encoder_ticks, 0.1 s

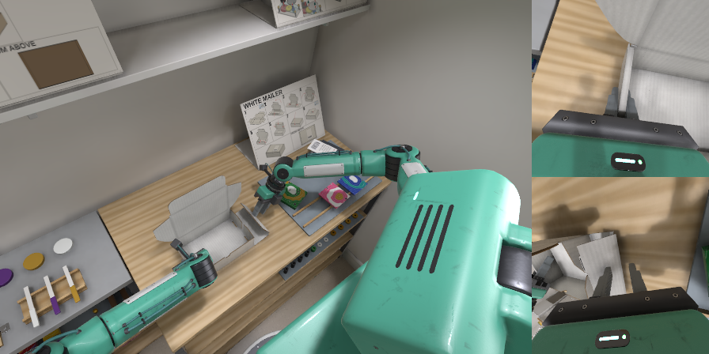R joints 60 47 -87 92 92 -55 33, 568 -181 863, -2 47 -88, 6 -88 -47, 32. L joints 59 36 -100 109 17 -73 96, 550 128 844, 59 3 -80, 6 -100 0, 9. Torso joints 747. Base. Camera 112 205 1799, 48 -42 -77, -58 -81 8
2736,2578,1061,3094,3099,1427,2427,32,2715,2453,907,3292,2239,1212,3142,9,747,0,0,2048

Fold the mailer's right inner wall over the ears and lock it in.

2752,2575,1061,3113,3088,1411,2459,50,2701,2449,899,3279,2192,1215,3164,0,747,0,0,2048
